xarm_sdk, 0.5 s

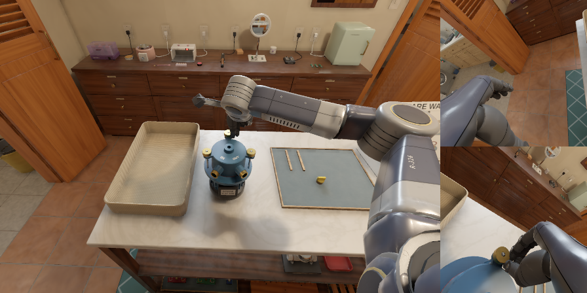R 580 -159 201, 0 -1 -100, 93 -36 0, 0, tips 20 41 123, 19 52 123, 6 46 118, -10 43 56, -22 42 51. L 376 439 309, 1 0 -100, -94 -35 -1, 96, tips 15 12 123, 21 -106 124, 4 -106 125, -13 -107 122, -28 -104 102. Base. Head -12 45. Camera 96 -7 638, 70 -15 -70, -21 -98 0
right.set_servo_cartesian([580.1, -159.3, 201.4, 179.9, 0.9, 68.7])
right.set_gripper_position(0)
right.move_thumb(19.6, 40.9, 122.5)
right.move_index(19.0, 51.9, 122.6)
right.move_middle(5.6, 46.3, 118.4)
right.move_ring(-10.4, 42.7, 55.6)
right.move_little(-21.8, 42.0, 50.5)
left.set_servo_cartesian([376.1, 439.1, 309.2, -179.6, 0.1, -69.7])
left.set_gripper_position(850)
left.move_thumb(15.0, 12.0, 123.1)
left.move_index(21.1, -105.7, 124.2)
left.move_middle(4.0, -106.2, 125.3)
left.move_ring(-12.5, -106.9, 121.5)
left.move_little(-28.1, -104.4, 102.2)
base.move(0.0, 0.0, 0.0)
head.move(-11.9, 45.1)

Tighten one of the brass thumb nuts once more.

right.set_servo_cartesian([585.2, -152.4, 202.1, 179.9, 0.4, 69.2])
right.move_thumb(17.0, 53.0, 116.3)
right.move_index(21.8, 51.4, 121.9)
right.move_middle(5.7, 53.2, 121.7)
right.move_ring(-10.4, 41.7, 57.6)
right.move_little(-20.8, 41.0, 52.5)
left.set_servo_cartesian([378.2, 440.9, 307.7, -179.7, 0.1, -69.7])
base.move(0.3, -0.1, 0.0)
